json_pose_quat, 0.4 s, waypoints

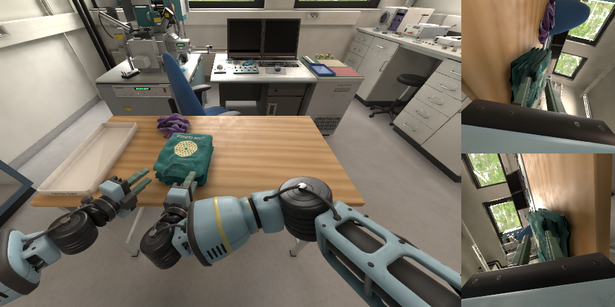R 507 122 86, 97 -11 -21, -21 2 -98, 30. L 520 279 86, 91 -35 -21, 19 -8 98, 30. Base. Head 0 45. Camera 194 0 517, 71 0 -70, 0 -100 0
{"right": {"position": [0.507, 0.122, 0.086], "rotation": [0.419, -0.519, 0.579, -0.470], "gripper": 0.030}, "left": {"position": [0.520, 0.279, 0.086], "rotation": [0.518, 0.643, 0.436, 0.358], "gripper": 0.030}, "base": [0.000, 0.000, 0.000], "head": [0.001, 0.781]}

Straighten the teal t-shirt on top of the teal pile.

{"right": {"position": [0.497, 0.106, 0.106], "rotation": [0.396, -0.544, 0.596, -0.437]}, "left": {"position": [0.507, 0.273, 0.106], "rotation": [0.478, 0.658, 0.468, 0.346]}}
